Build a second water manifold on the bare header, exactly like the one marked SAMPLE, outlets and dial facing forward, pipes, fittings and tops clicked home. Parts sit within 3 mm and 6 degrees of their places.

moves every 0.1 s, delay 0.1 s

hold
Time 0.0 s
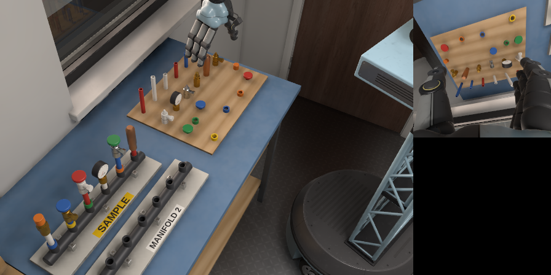C549 R514720548499600500427499432152t500408676i530590678m500590678r470590678e600572539

R501500501
hold
B500500501
B500500502
R500500501 B500500503
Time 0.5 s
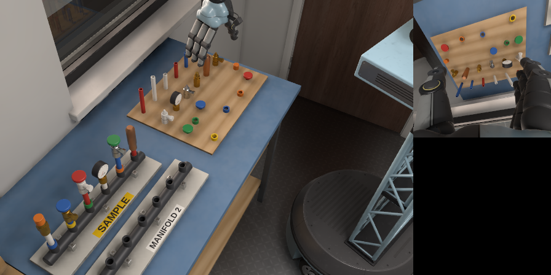C549 R515720548499600500427499431152t500408676i530590678m500590678r470590678e600572539

R500500502 B500500503
R501500504500501500500 B500500504
R501499504 B500500504
R501499504 B500500505
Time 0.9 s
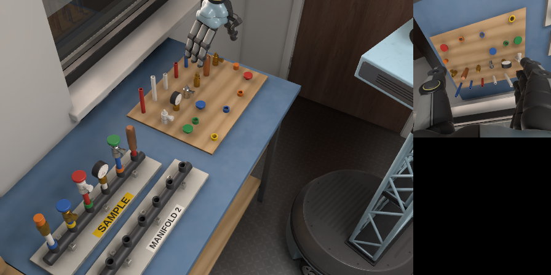C549 R514720547499600500427499431152t500408676i530590678m500590678r470590678e599572539

R502500505500501500500 B500500505
R502500506 B500500506
R502500507500501500500 B500500506
R502500507500501500500 B500500507
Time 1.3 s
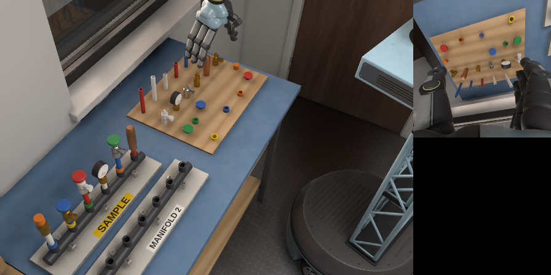C549 R514720546499600500428499431152t500408676i530590678m500590678r470590678e599572538

R502500507500501500500 B500500508
R502499508500501500500 B500500508
R502499510500502500500 B500500508
R502500511500502500500 B500500509
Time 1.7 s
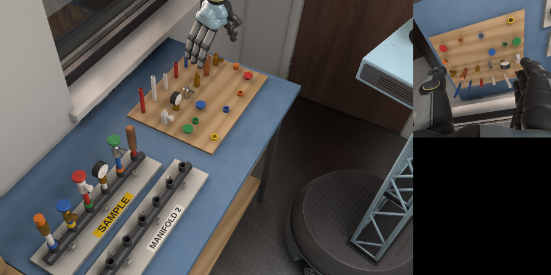C549 R514720546499600500428499431152t500408676i530590678m500590678r470590678e599572538

R502500510500502500500 B500500510
R503500510 B500500510
R503500512500502500500 B500500510
R503500514500502500500 B500500511
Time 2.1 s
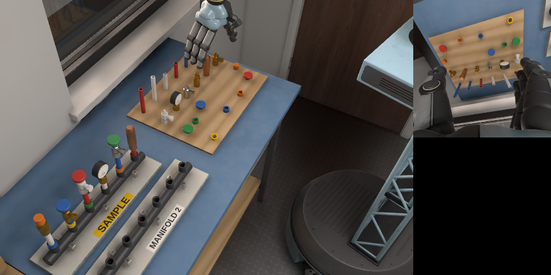C549 R514720545499600500428499430152t500408676i530590678m500590678r470590678e599572537

R503500514500502500500 B500500512
R503500513500502500500 B500500512
R504499513500502500500 B500500513
R504500515500503500500 B500500513
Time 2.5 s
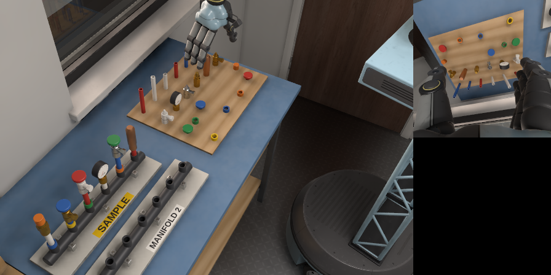C549 R514720545499600500428499430152t500408676i530590678m500590678r470590678e599571536

R504500516500503500500 B500500513
R504500517500503500500 B500500514
R503499516 B500500515
R504500516500502500500 B500500515
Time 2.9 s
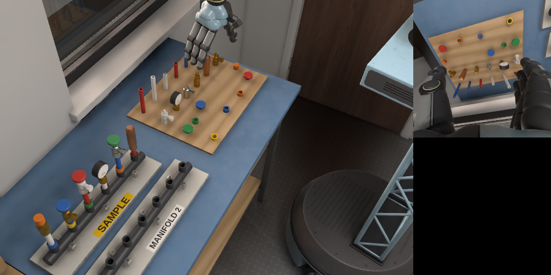C549 R514720544499600500428499430152t500408676i530590678m500590678r470590678e598571535

R504500518500503500500 B500500516
R504500519500504500500 B500500516
R504499519500503500500 B500500516
R505500520501503500500 B500500517
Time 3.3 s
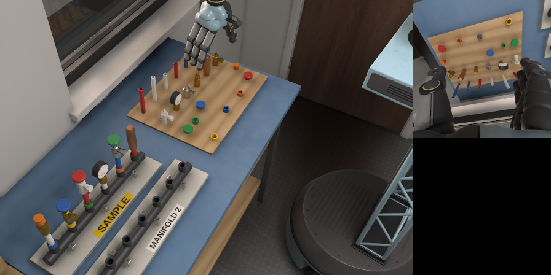C549 R514720544499600499429499430152t500408676i530590678m500590678r470590678e598571534

R505500521501503500500 B500500518
R505500520500504500500 B500500518
R505500521500504500500 B500500518
R505500523500503500500 B500500518
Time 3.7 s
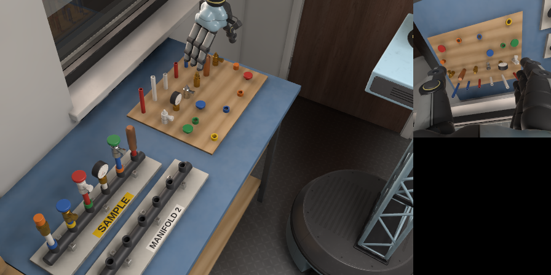C549 R514720543499600500429499430152t500408676i530590678m500590678r470590678e598571533

R505499523500503500500 B500500519
R505500523500504500500 B500500519
R505500523500504500500 B500500519
R506500524500504500500 B500500520
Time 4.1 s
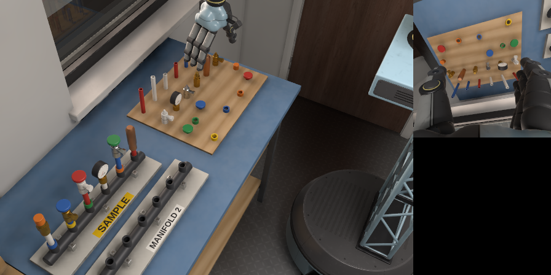C549 R513720543499600500429499430152t500408676i530590678m500590678r470590678e597571532

R506500523500504500500 B500500521
R505500524500504500500 B500500521
R505500525500504500500e502500507 B500500521
R506500526500504500500 B500500521
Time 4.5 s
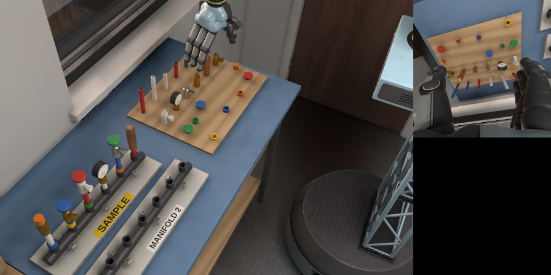C549 R513720542499600500429499429152t500408676i530590678m500590678r470590678e597571530

R506499526500504500500 B500500522
R506499526500504500500 B500500522
R506500527500504500500 B500500522
R506500528501505500500 B500500522
